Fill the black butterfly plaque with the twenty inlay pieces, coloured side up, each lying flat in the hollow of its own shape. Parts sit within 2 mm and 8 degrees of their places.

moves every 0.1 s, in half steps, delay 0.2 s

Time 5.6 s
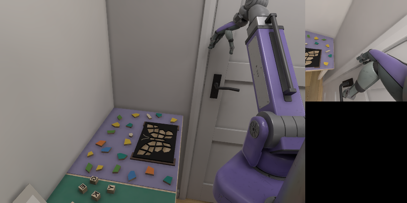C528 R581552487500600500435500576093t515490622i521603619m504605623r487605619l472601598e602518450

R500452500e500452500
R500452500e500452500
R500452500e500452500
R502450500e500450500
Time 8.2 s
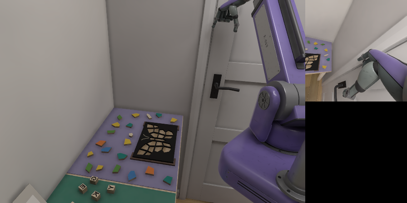C528 R581529487500600500435500576062t515492622i516602619m506536587r491532579l482533571e602495450

R408536495500468500500t500511493i499493500
R402540496500466500500t500511487i499491493
R402546496500466502500t500509487i500490488
R404552495500466502500i501490485
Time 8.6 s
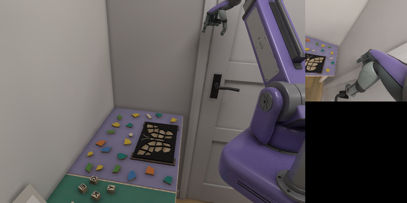C528 R567534486501600500423501563044t515505620i515592622m506536587r491531579l482532570e593499452

R406558495500466502500t501506495i501497493
R404562495500466502500i501496494
R404566495500466502500t500504499i500497500m500500499
R404572495500466502500t501510498i502488496m500499496r500499496l501499498
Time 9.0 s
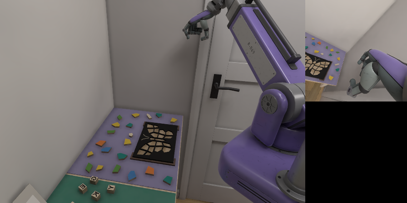C528 R547544485501600500410501543028t516515608i516580608m506536587r491531579l482532570e579507456

R404578495500466502500t500500499i500499499m500501500r500500499l500500501
R404582495500466502500t501505499i501497498m500500499r500500498l500500499
R404588495500466502500t499495501i499505500m500501502r500500501l500501502
R404594495500466502500t500497501
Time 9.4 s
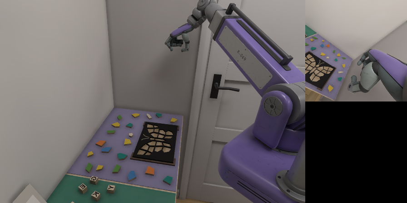C528 R527559484501600500402501521016t516523605i517573605m506536585r491531577l482532569e564519461

R404598495500466502500
R402604496500464502500m500500501
R404608495500466502500
R404612495500466502500
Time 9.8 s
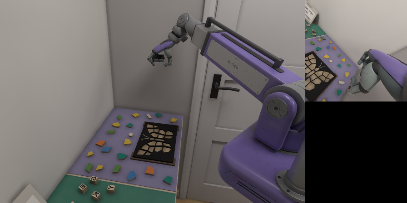C528 R508578483501600500400501497023t516519606i516577605m506537586r491531579l482532570e547534466

R406618495500466502500
R404624497500466502500
R404630497500466502500
R404632497500466502500
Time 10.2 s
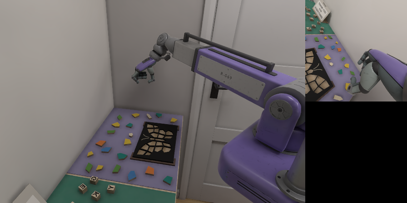C528 R488601482501600500404501473023t516518607i516578605m506537587r491531579l482533570e528552473

R404640495500466502500
R406644495500466502500
R414634496500470502500
R426616497500474502500
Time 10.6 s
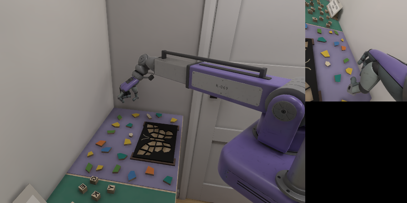C528 R468628481501600500413500451023t516518607i516578605m506537587r491531579l482533570e507575479

R449582497500482502500
R475544498500490502500
R494516499r500500499
R500506500
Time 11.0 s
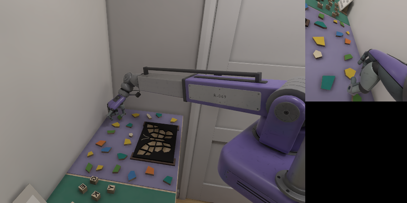C528 R453652480500600499424500435023t516518607i516578605m506537587r491531579l482533570e489596484

hold
hold
hold
hold
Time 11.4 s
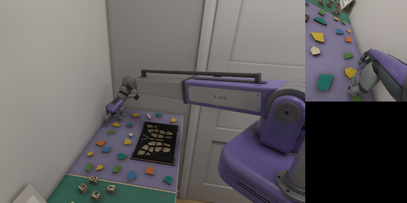C528 R452654480500600500425500434024t516518607i516578605m506537587r491531579l482533570e488599484

hold
hold
hold
R504496499
R506496499
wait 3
R504504499502500500500
R504510497
